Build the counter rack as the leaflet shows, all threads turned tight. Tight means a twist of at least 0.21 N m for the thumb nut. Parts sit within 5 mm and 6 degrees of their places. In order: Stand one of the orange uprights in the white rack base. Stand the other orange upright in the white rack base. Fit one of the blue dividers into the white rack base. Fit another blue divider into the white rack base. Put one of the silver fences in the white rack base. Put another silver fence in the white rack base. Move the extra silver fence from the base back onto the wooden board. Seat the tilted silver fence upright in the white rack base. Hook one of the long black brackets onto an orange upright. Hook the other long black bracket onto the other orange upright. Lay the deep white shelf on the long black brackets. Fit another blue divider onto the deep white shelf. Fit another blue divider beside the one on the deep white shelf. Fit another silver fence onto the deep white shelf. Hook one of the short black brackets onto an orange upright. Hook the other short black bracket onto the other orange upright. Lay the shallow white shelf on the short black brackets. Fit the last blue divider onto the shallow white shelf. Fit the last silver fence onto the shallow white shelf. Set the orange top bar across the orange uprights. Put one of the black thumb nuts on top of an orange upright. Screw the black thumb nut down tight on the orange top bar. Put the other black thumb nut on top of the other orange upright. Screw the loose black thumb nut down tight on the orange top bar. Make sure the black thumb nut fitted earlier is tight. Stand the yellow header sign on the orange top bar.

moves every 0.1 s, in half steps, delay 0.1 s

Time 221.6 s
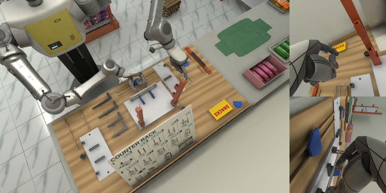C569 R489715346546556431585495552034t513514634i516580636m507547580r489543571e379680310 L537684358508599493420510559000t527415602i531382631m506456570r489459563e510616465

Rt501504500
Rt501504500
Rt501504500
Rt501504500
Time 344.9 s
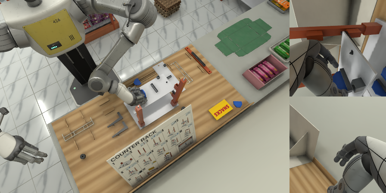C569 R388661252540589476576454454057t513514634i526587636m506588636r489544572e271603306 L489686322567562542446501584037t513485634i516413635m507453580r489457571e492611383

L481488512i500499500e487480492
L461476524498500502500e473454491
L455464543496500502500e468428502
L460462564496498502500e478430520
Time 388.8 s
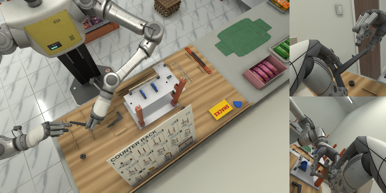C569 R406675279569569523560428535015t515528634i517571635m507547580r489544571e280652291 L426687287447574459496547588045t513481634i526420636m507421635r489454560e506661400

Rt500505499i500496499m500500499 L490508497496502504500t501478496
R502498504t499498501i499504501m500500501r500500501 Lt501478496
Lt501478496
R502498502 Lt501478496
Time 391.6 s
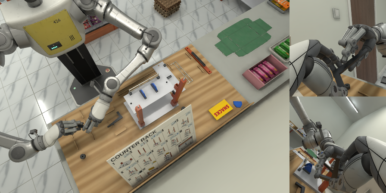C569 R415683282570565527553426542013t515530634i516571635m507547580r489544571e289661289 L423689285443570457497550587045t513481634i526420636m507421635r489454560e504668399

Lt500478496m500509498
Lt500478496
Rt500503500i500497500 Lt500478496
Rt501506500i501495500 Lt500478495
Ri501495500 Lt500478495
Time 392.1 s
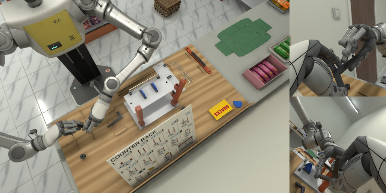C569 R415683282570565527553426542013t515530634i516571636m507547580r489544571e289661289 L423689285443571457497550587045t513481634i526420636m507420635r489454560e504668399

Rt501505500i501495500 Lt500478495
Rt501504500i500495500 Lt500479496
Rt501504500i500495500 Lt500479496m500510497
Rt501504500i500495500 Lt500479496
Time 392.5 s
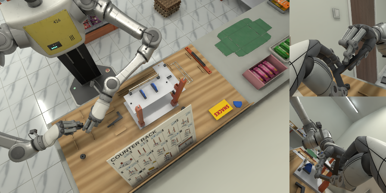C569 R415683282570565527553426542004t516536634i517565636m507547580r489544571e289661289 L423689285443570457497550587045t513481634i526420636m507420635r489454560e504668399

Rt501504500i501495500 Lt500479496
Rt501504500i501494500 Lt500479495
Rt500503499i500496499 Lt500479495
Rt502516494i503484493m500500498r500500498 Lt500478496
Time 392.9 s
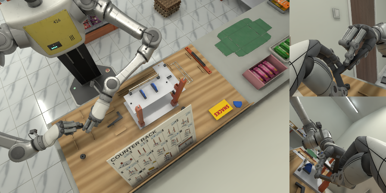C569 R415683282570565527553426542000t517540635i518560636m507547580r489544571e289661289 L423689285443571457497550587045t513481634i526420636m507421635r489454560e504668399

Rt503527487i505472485m500500496r500500497 Lt500478496
Rt504533483i506469481r500500497 Lt500478496
Rt504531485m500500497r500500497 Lt500478496
Rt504531485i506467482m500500497r500500497 Lt500478496
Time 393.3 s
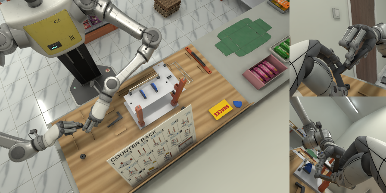C569 R415683282570565527553426542000t517542633i519558636m507547577r489544568e289661289 L423689285443570457497550586045t513481634i526420636m507421635r489454560e504668399

Rt504531485m500500497r500500497 Lt500478496
Rt504531485m500500497r500501497 Lt500478496
Rt504531485m500500497r500501497 Lt500487498i499506499m499506499
R500498502t504531485m500500497r500501497 Lt500498500i500501500m500501500
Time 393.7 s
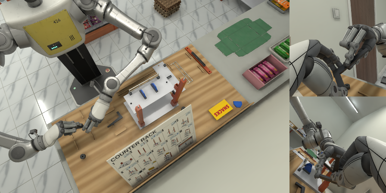C569 R415683282571565527552426542000t517543634i518558635m507547574r489544565e289661289 L423689285443570457497550586045t513481634i526420636m507421635r489454560e504668399

Rt504531485m500500497r500501497 Lt500501500i500499500m500499500
Rt504531485m500500497
Rt504531485m500501497r500501498 Lt500501500i500499500m500499500
Rt504531485r500501499 Li500499500
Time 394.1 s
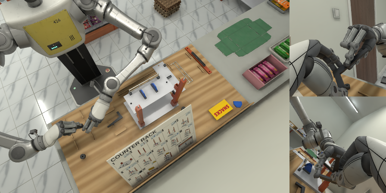C569 R415683282571565527552426542000t517542634i518558635m507548570r489545561e289661289 L423689285443570457497550587049t513483634i526418636m507419636r489454560e504668399

Rt504531485 Lt499503500i500496500m500496500
Rt504531485 Li500497500
Rt504531485 Lt500502500i500497500r500501502
Rt504531485 Lt500499500r500501505
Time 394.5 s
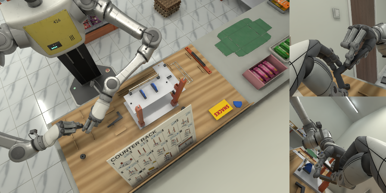C569 R415683282570565527553426542000t517542634i518558635m507549568r489546560e289661289 L423689285443570457497550587054t513486634i526415636m507416636r489454560e504668399

Rt504531485 Lr500501506
Rt504531485 Lr500501506
Rt504531485 Lt500499500m499499500r500501505
Rt504531485 Li499500500r500502504
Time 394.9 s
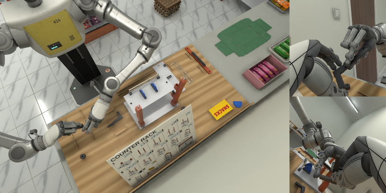C569 R415683282570566527553426542000t517542634i518558635m507549568r489546560e289661289 L423689285443570457497550587054t513485634i526414636m507415636r489455566e504668399

Rt504531485 Lr500501503
Rt504531485 L505492507500500498500e506478501
Rt504531485 L518474518500500496500e517452510
Rt504531485 L533454530501500490500e528426523
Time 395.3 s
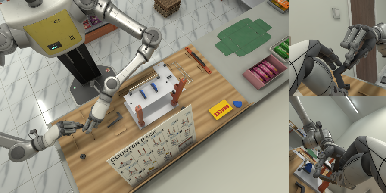C569 R415683282570566527553426542000t517542634i518558635m507549568r489546560e289661289 L424689286444571457497550587055t513484634i525414636m507414636r489457571e504666399

Rt504531485 L546436539504498484500
Rt504531485 L551424544504498478500
Rt504531485 L555418549505498474500
R507494507498500502500t504531485 L555418551505498474500
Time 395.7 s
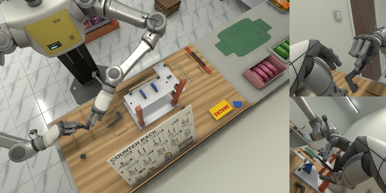C569 R415683282570565527553426542000t517542634i518558635m507549568r489546560e289661289 L433677293452577458501549587055t513484634i525414636m507414636r489456571e510646406

R523484513492504501500t504531485 L557416551505498474500
R542474521486506502500t504531485 L557416551505498474500
R553466532475510503500t504531485 L557414551505498474500
R560464543469512505500t504531485 L555416551505498472500e458356568
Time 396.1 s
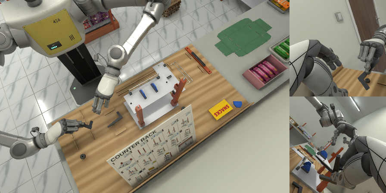C569 R418682283570567524554428544000t517542634i518558635m507549568r489546560e292659288 L444662301466585459508546589054t513484634i525414636m507414636r489456571e511615419

R563464547465514506500t504531485 L555416551505498472500e446358568
R565464552463514506500t504531485 L555416551507498473500
R564464554463516506500t504531485 L555418551507496473500e424374566
R562466553463516506500t504531485 L553420548505496474500e419390561
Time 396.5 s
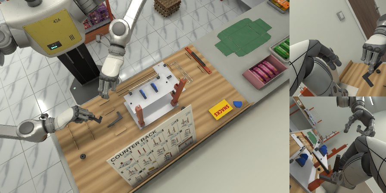C569 R431675291569573502561441553000t517542634i518558635m507549568r489546560e299648285 L456645312483591462515541590054t513484634i525414636m507414636r489456571e501587435

R562464553463514506500t504531485 L551424546505498474500e409394554
R564466554463514506500t504531485 L550428542505498474500e407404542
R564466554463514506500t504531485 L542438537505496476500e437444537
R564466554463514506500t504531485 L534452534504496482500e488494533
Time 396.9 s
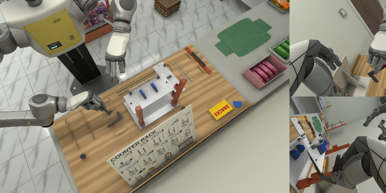C569 R447668302564572473570461560000t517542634i518558635m507549568r489546560e315624283 L470627323501593464520535592054t513484634i525414636m507414636r489456571e484567449

R567468552463516506500t504531486 L527466527503498488500e521524525
R571470548463516508500t504531486 L522478519503500494500e527528513
R569472544461516508500t504531486 L509490509e516516502
R566472536461516506500t504531485
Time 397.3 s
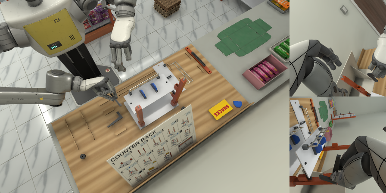C569 R461661311557565449577480560000t517543634i518558636m507549568r489546560e340592296 L477620328509594466522532592054t513484634i525414636m507414636r489456571e485569456

R562476521465514504500t504531485
R552484504473512505500t504531485
R538494486481508504500t503531485 L496498500
R523500478490504501500t503531485
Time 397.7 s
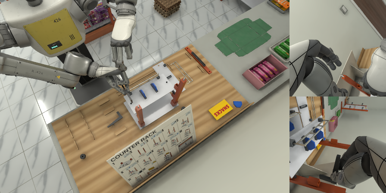C569 R473657315549553431583496556000t517543634i518558636m507549568r489546560e363576317 L477619329510594466522531592054t513484634i525414636m507414636r489456571e486569456

R508502483t503531485
Rt503531485
R496496502t503531485
Rt503531485
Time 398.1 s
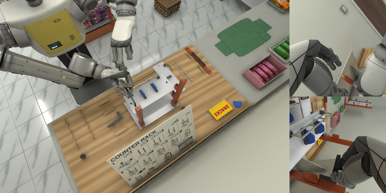C569 R478657312547549427584500554000t517543634i518558636m507549568r489546560e366576318 L477619329510594466522531593054t513484634i525414636m507414636r489456571e486569456

Rt503531485
Rt503531485
R494498497t503531485 L494498497
R494498497t503531485 L492498497
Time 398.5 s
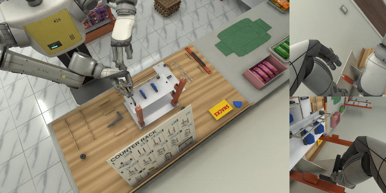C569 R478657312547549426584500554000t517543634i518558636m507549568r489546560e366576318 L477619329510594466522531592054t513484634i525414636m507414636r489456571e486570457

Rt503531485
Rt503531485
Rt503531485i507467481
Rt503531485
